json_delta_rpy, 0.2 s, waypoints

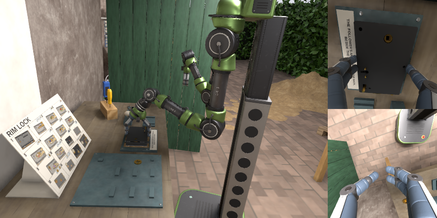R 325 -469 182, -1 0 -100, -8 100 0, 16, tips 0 -17 146, 12 16 147, -12 16 146. L 463 180 43, 0 -1 -100, 95 30 0, 104, tips 0 61 145, 12 -61 146, -12 -61 147. Base. Camera 65 1178 616, 23 -90 -37, -96 -27 6

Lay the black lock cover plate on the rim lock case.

{"right": {"position": {"x": 0.8, "y": 0.5, "z": -0.3}, "rotation": {"roll": -0.1, "pitch": -0.1, "yaw": 0.7}, "thumb": {"thumb_x": 0.0, "thumb_y": 0.1, "thumb_z": 0.0}, "index": {"index_x": 0.0, "index_y": -0.1, "index_z": 0.0}, "middle": {"middle_x": 0.0, "middle_y": -0.7, "middle_z": -0.1}}, "left": {"position": {"x": -0.3, "y": -0.3, "z": -1.3}, "rotation": {"roll": 0.4, "pitch": 0.0, "yaw": -0.4}, "grip": 0.91, "thumb": {"thumb_x": 0.0, "thumb_y": 6.0, "thumb_z": -0.1}, "index": {"index_x": 0.0, "index_y": -5.7, "index_z": 0.1}, "middle": {"middle_x": 0.0, "middle_y": -5.7, "middle_z": 0.1}}, "base": {"forward": -0.1, "left": 0.0, "turn_left": 0.0}}
